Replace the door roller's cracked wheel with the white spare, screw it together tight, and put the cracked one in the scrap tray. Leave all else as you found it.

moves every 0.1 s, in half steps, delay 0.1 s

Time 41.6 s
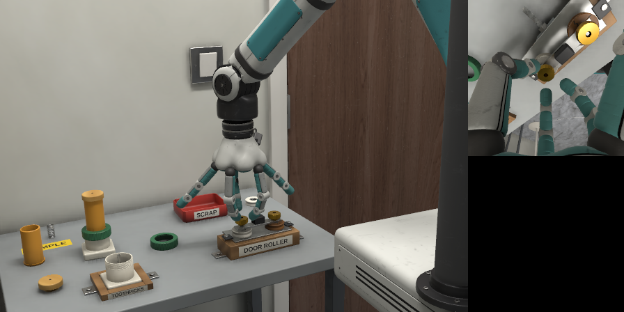C516 R498599521500600500523500403035t500475647i613463629m517521648r486519647l388464630e560474470

R502502498
R502512498
R504520500
R504518500
R502512500
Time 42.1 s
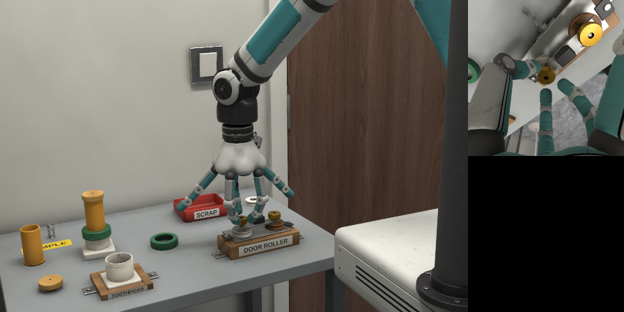C516 R498602521501600500523500403033t500475647i613463629m515520647r486519647l388464630e558475471

hold
hold
hold
Rt500503500m498497500r502498500l499500499
Rt500506500m496495500r504495500
Rt500507500r503496500
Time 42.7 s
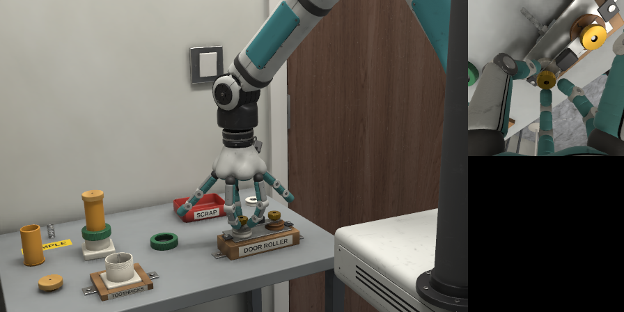C516 R498604522500600500523500403032t500476647i613463629m514519647r486519647l388464630e558475471

Rm496495500r503495500
Rt500501500m499499499r503495500
Rt500503498m498497498r502498498
Rt500509495i496501503m495493495r504494495l501500500
Rt500513493i494502505m493491494r505493494l504501503
